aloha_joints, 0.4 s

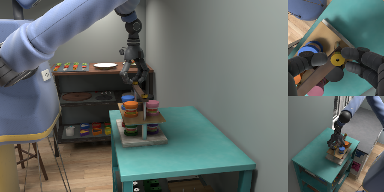R joints 124 17 -100 124 -72 27 155, 532 62 211, 0 0 -100, 72 70 0, 28, tips 0 -27 158, 15 18 157, -15 29 161. Torso joints 614. Base. Camera 454 -1282 530, 9 96 -27, 100 -9 0
[2.170, 0.294, -1.739, 2.165, -1.251, 0.475, 2.698, 0.18, 0.000, -0.027, 0.158, 0.015, 0.018, 0.157, -0.015, 0.029, 0.161, 0.614, 0.000, 0.000, 0.000]

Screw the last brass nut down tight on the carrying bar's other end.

[2.248, 0.295, -1.762, 2.157, -1.210, 0.539, 2.694, 0.37, 0.000, -0.040, 0.167, 0.015, 0.040, 0.169, -0.015, 0.040, 0.169, 0.615, 0.000, 0.000, 0.000]
